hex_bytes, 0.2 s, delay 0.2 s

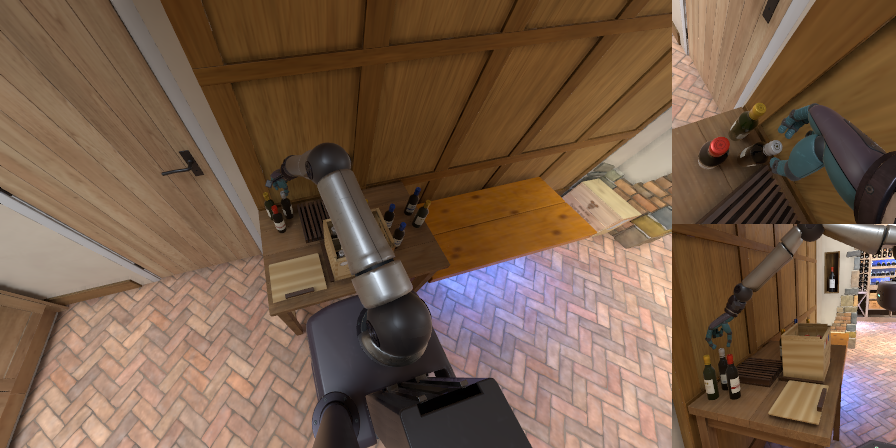R -242 787 700, 0 100 0, -72 0 70, 41, tips 15 19 124, 24 76 125, 6 75 125, -10 41 66, -22 39 60. Base. Camera 991, 0 84 55, 100 0 0

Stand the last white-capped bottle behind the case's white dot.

7F77FE84B800800800D4F8017FF7F38008148008008177F98008008008098017F3800800800
